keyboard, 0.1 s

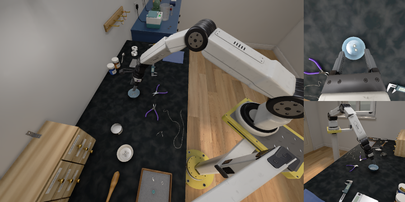R -126 587 519, -40 91 -13, -32 0 95, 50. Camera 1435, 0 83 56, 100 0 0

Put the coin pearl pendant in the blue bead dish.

> d2 r13 w1 z18
